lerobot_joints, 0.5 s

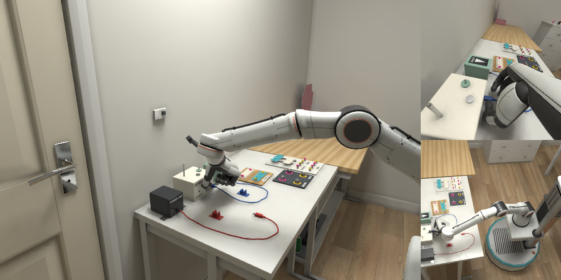R joints -18 52 56 -70 86 111, 845 78 39, 41 -3 -91, -9 -100 0, 16, tips 24 40 155, 24 94 156, 8 62 105, -14 56 92, -30 55 84. Torso joints 351. Base. Camera 209 851 528, 62 -74 -28, -77 -64 -2
{"j1.pos": -18.2, "j2.pos": 52.3, "j3.pos": 56.4, "j4.pos": -70.4, "j5.pos": 86.2, "j6.pos": 111.0, "grip.pos": 12, "thumb_x.pos": 23.8, "thumb_y.pos": 39.9, "thumb_z.pos": 154.9, "index_x.pos": 24.4, "index_y.pos": 93.7, "index_z.pos": 156.3, "middle_x.pos": 8.4, "middle_y.pos": 61.6, "middle_z.pos": 104.6, "ring_x.pos": -14.0, "ring_y.pos": 56.3, "ring_z.pos": 92.1, "little_x.pos": -30.1, "little_y.pos": 55.5, "little_z.pos": 84.0, "t1.pos": 350.9, "forward.pos": 0.0, "left.pos": 0.0, "turn_left.pos": 0.0}

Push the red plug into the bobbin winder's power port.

{"j1.pos": -21.1, "j2.pos": 34.5, "j3.pos": 83.1, "j4.pos": -69.9, "j5.pos": 76.9, "j6.pos": 121.3, "grip.pos": 12, "thumb_x.pos": 23.8, "thumb_y.pos": 39.1, "thumb_z.pos": 154.8, "index_x.pos": 24.6, "index_y.pos": 94.0, "index_z.pos": 156.4, "middle_x.pos": 8.4, "middle_y.pos": 61.7, "middle_z.pos": 105.3, "ring_x.pos": -14.0, "ring_y.pos": 57.2, "ring_z.pos": 93.5, "little_x.pos": -30.3, "little_y.pos": 55.4, "little_z.pos": 84.9, "t1.pos": 350.9, "forward.pos": 0.0, "left.pos": 0.0, "turn_left.pos": 0.0}
